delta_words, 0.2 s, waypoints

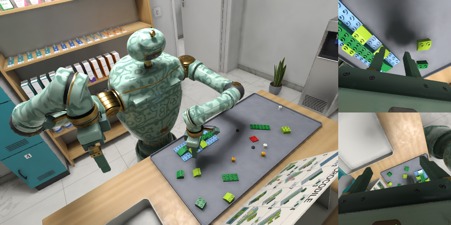R -238 390 341, -1 100 0, -36 0 93, 110. L 36 678 548, 0 100 1, -34 1 -94, 42. Base. Camera 1542, -8 62 78, 99 13 0

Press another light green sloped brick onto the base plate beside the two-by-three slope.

R right 0 tipaway 0 L left 2 down 4 near 46 ccw 13
